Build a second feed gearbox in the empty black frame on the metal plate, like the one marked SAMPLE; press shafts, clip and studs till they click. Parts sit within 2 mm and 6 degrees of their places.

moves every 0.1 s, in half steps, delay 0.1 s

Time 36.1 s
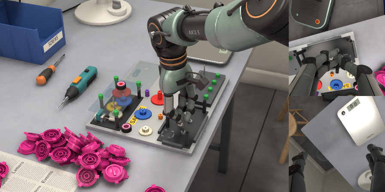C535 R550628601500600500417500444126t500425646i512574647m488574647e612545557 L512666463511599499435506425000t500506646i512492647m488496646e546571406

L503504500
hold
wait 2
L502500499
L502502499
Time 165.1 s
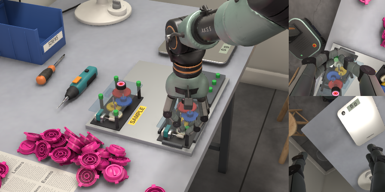C535 R550628601500600500417500444126t500425646i512574647m488574647e612545557 L515663451501600500400501509005t500512646i512494646m488487648e545559393

Lt500503500i500494501m500498500
hold
L504494499m500501500
L508482501500492500500i500498500
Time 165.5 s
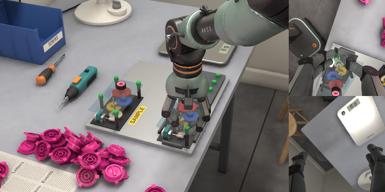C535 R550628601500600500417500444126t500425646i512574647m488574647e612545557 L515663451501600500400501509013t500516646i512488646m488484647e545559393

L515470504502482499500
L522478506500472497500
L524494509500468497500i500499500
L518506507499478498500
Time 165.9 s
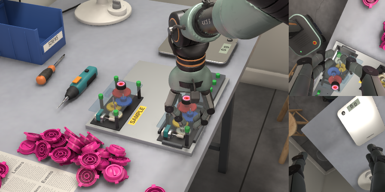C535 R550628601500600500417500444126t500425646i512574647m488574647e612545557 L517659451501600500400502498013t500516646i512486646m488485647e543555391

L508510501
L502514499
L497514500
L500514500502500499500
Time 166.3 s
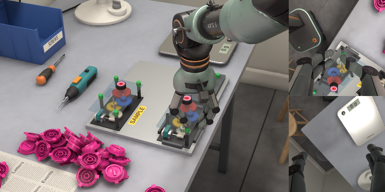C535 R550628601500600500417500444126t500425646i512574647m488574647e612545557 L519661452502600500401502488013t500515645i512486646m488485647e546558392

hold
hold
L507492500t500506502i500497500m500498500
L515474506502498499500t500507502
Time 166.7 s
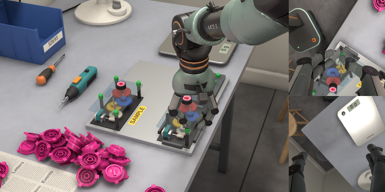C535 R550628601500600500417500444126t500425646i512574647m488574647e611545557 L518662452502600500401502488011t500513644i512486647m488485647e546559393

L523464530500488500500t500504501i500498500
L530464557500476500500t500501500
L531484579500464500500t500499500
L529504593500458500500
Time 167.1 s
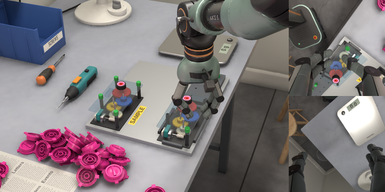C535 R549628601500600500417500444126t500425646i512574647m488574647e612545557 L522656458502600501402502480019t500519646i512483647m488483647e547559393

L526518595500458500500
L523522598498458501500
L522524593500458503500
L522524593500458503500
